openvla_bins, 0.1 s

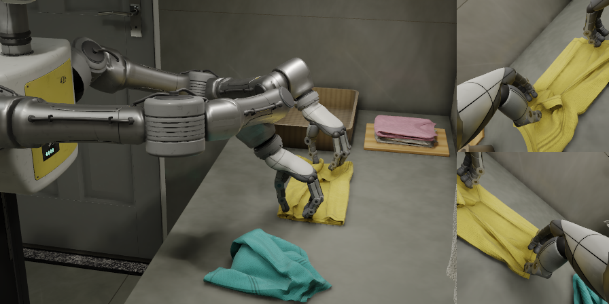R 153 123 1533, 0 92 38, 98 8 -20, 30, tips 15 27 134, 25 74 135, 7 74 135, -11 74 131. L 242 25 1725, 0 92 38, -85 -21 49, 30, tips 15 -28 134, 24 -74 135, 6 -74 135, -11 -74 131. Base. Camera 726, 0 -92 -38

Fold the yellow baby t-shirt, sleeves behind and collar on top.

130 128 127 128 128 128 74 128 128 128 128 128 128 128 128 128 128 128 128 130 128 127 128 128 128 74 128 128 128 128 128 128 128 128 128 128 128 128 128 128 128
